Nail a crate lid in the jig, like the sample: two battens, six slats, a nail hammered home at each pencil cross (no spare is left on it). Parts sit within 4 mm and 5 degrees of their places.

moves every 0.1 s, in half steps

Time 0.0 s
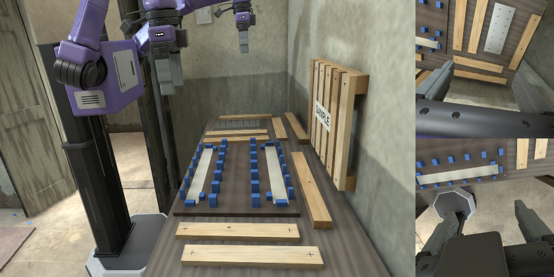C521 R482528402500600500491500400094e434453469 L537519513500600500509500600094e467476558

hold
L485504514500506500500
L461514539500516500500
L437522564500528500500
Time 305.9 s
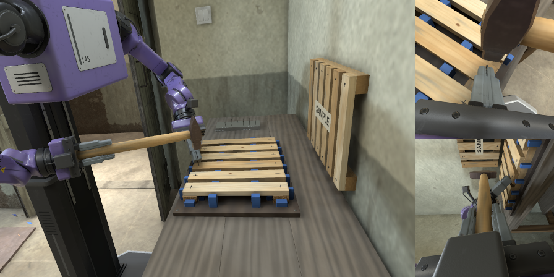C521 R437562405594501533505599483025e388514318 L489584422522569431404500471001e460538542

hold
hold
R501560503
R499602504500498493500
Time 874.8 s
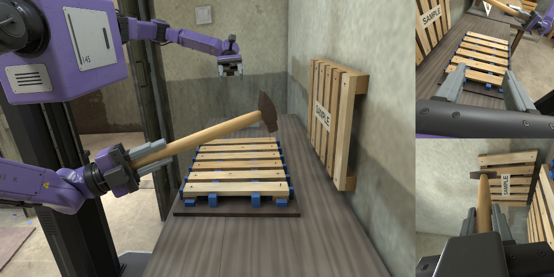C521 R479553375595476519526597495025e396507314 L522539495496537407400500504059e449491573

R504522508487500501500
R543648515488502543500
R571746520485502575500e534596533
R535614509495500533500e513546513
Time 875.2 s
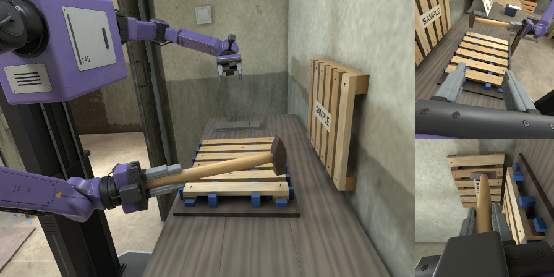C521 R486575377598501520502599487026e398513316 L522539495496537407400500504059e449491573

R470400494506498463500e485464487
R437318486511498445500e470418470
R458366493509500455500e482448480
R519576511498500518500e510536510
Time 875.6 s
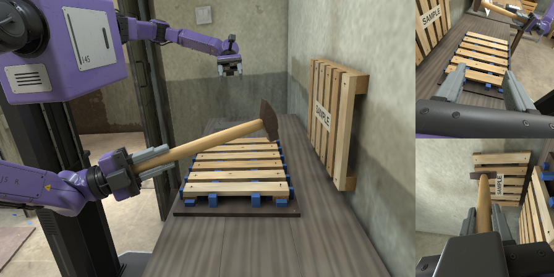C521 R479556376596479520523597491025e396508315 L521539495496537407400500505059e449491573

R564722520490500568500e532588531
R536610508495500533500e509540511
R472398491506500463500e483462486
R437316486509500444500
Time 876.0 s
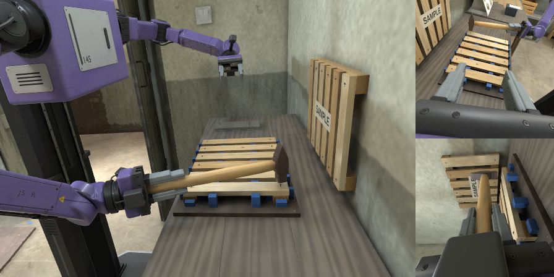C521 R484568376598493520510599488025e398515317 L523539495496537407400500505059e449491573

R450338492
hold
hold
hold
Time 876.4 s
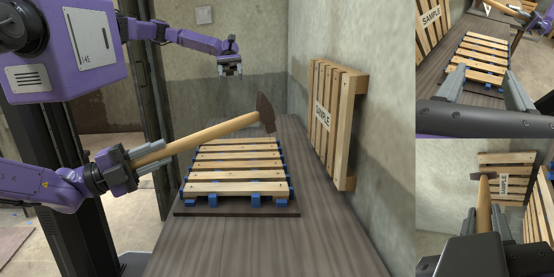C521 R479554376595477520525596491025e396507314 L522539495496537407400500504059e449491573

hold
hold
hold
hold
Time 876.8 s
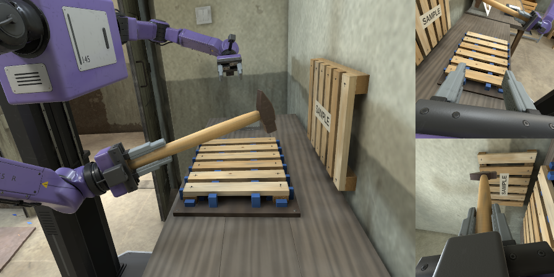C521 R478553376595477520525596491025e396506314 L522539495496537407400500505059e449491573

R546648510493500542500
R574750519488502574500e535600534
R539630510494502537500e516554516
R472406495505500467500e486466488
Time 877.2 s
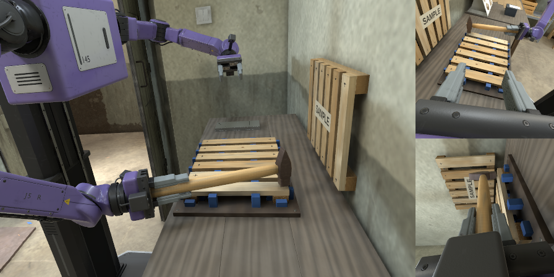C521 R486576377598498519504599488025e399517318 L522539495496537407400500504059e449491573

R439320487511500445500e471422471
R458366493509498455500e481450482
R519578511498500518500e507540512
R565724518490500568500e530586530
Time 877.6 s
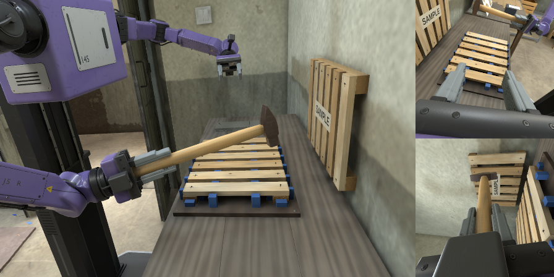C521 R482564376597488519515598489025e396509315 L521539495496537407400500504059e449491573

R536610508495502533500e513544513
R472398491506500463500e489460485
R437318486509500444500e471418468
R457364492507498454500e479448481
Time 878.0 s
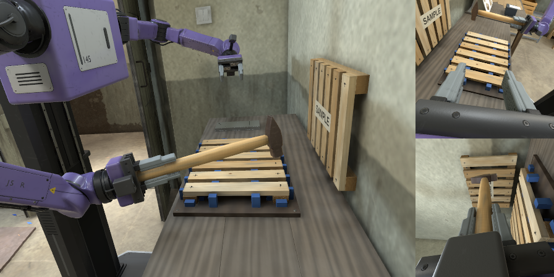C521 R481559375597482519520598490025e397510315 L522539495496537407400500505059e449491573

R519578511498500518500
R567724519490500568500
R536612508495502533500
R471398492506500463500
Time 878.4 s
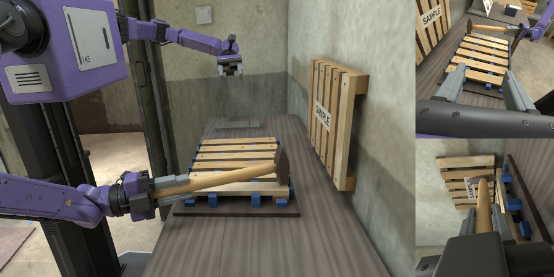C521 R487576377598497519505599488025e399518318 L522539495496537407400500504059e449491573

R435318485509500444500
R457364492508500457500
R519574511498500518500e506534509
R567722519489500570500e525586531
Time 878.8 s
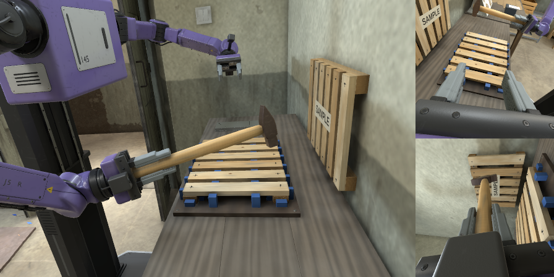C521 R482564376598488518514598489025e397510315 L521539495496537407400500504059e449491573

R536608508496500531500e508542513
R471396492507498461500e485462487
R436316483511502445500e473418469
R448340491508500452500e480436479
